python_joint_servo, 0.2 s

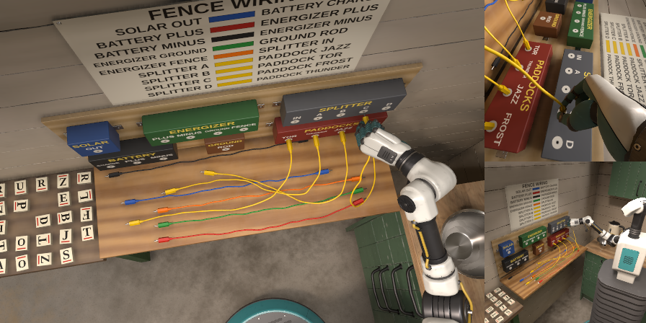R joints 28 45 98 63 -52 -76, 624 -423 247, 82 -28 -50, 41 90 16, 1, tips 14 36 124, 16 61 125, 7 45 62, -10 43 55, -22 42 51. Torso joints 428. Base. Camera 372 12 1293, 25 -9 -96, -35 -94 0
arm.servo_j([0.485, 0.782, 1.717, 1.102, -0.912, -1.328])
arm.gripper.move(0.001)
arm.move_thumb(0.014, 0.036, 0.124)
arm.move_index(0.016, 0.061, 0.125)
arm.move_middle(0.007, 0.045, 0.062)
arm.move_ring(-0.010, 0.043, 0.055)
arm.move_little(-0.022, 0.042, 0.051)
torso.move(0.428)
base.move(0.000, 0.000, 0.000)

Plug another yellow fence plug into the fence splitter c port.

arm.servo_j([0.503, 0.764, 1.696, 1.097, -0.922, -1.345])
arm.gripper.move(0.000)
arm.move_thumb(0.014, 0.044, 0.122)
arm.move_index(0.017, 0.052, 0.122)
arm.move_little(-0.022, 0.041, 0.052)
